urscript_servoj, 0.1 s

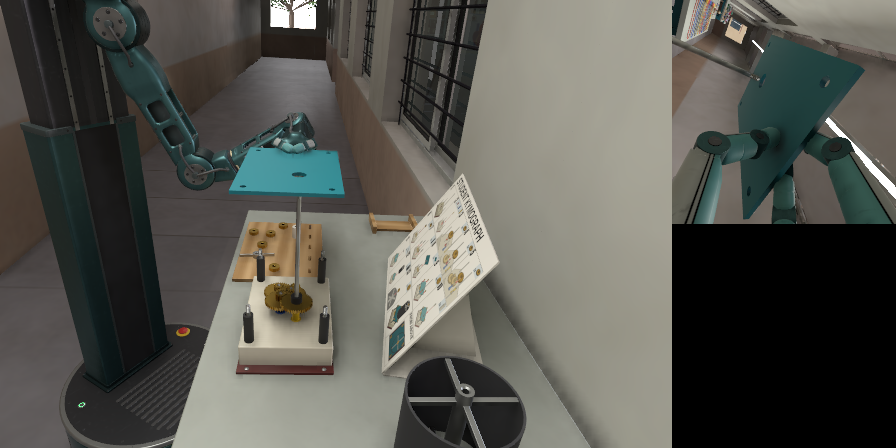R joints -37 18 103 -76 -104 62, 508 24 348, 49 -80 35, -19 29 94, 0, tips 0 -13 149, 5 3 151, -5 3 151. Torso joints 649. Base. Camera 954 -629 586, -42 80 -44, 87 49 6
servoj([-0.6512, 0.3066, 1.8031, -1.3210, -1.8223, 1.0896])
rq_move(255)
set_thumb([0.000, -0.013, 0.149])
set_index([0.005, 0.003, 0.151])
set_middle([-0.005, 0.003, 0.151])
set_torso([0.649])
set_base([0.000, 0.000, 0.0000])

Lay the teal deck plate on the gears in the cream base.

servoj([-0.6524, 0.2843, 1.7512, -1.3103, -1.7999, 1.1616])
rq_move(187)
set_thumb([0.000, 0.014, 0.131])
set_index([-0.030, -0.018, 0.114])
set_middle([0.031, -0.018, 0.114])
set_base([0.000, 0.000, 0.0002])
